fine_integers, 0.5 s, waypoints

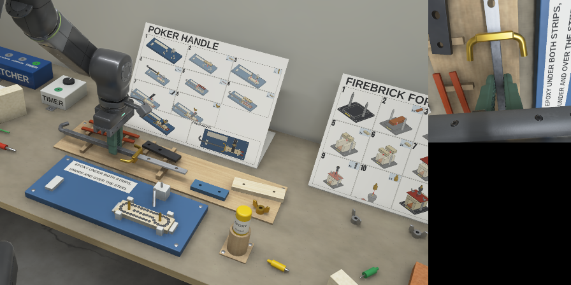R 466 -339 43, 0 0 -100, -82 58 0, 12. Base. Camera -494 -298 772, 77 -24 -59, -23 -97 10
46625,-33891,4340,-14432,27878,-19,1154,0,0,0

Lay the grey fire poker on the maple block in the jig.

39406,-31090,9475,-14467,27862,90,64,32,119,1
